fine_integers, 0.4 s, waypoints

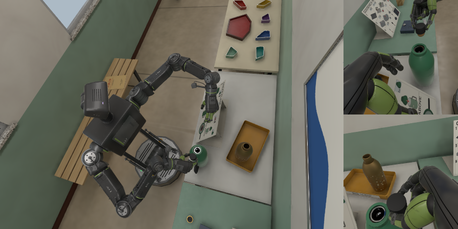R 491 76 316, 4 68 -73, 100 -7 -1, 20, tips 15 21 124, 15 68 125, 7 45 63, -10 43 56, -22 42 51. L 436 327 363, -24 -24 -94, -69 72 -1, 76, tips 16 -1 124, 24 -92 125, 6 -93 125, -10 -40 66, -21 -39 60. Base. Camera 701 -77 1327, -40 28 -87, 83 52 -21
49125,7594,31559,-18464,-17211,-7252,2025,1494,2133,12425,1549,6823,12535,656,4493,6283,-1002,4314,5572,-2200,4223,5108,43594,32744,36341,10433,-26118,1955,7642,1559,-106,12434,2371,-9242,12511,617,-9253,12487,-991,-3973,6600,-2089,-3877,5971,0,0,0

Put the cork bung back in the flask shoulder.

48455,12978,30919,-18543,-17249,-7066,534,1601,3674,12050,1734,5327,12136,658,4500,6283,-1012,4340,5548,-2164,4226,5121,43615,32810,36351,10436,-26119,1970,7624,1566,-115,12437,2366,-9237,12514,622,-9247,12491,-997,-3986,6570,-2062,-3864,5971,-5,12,1
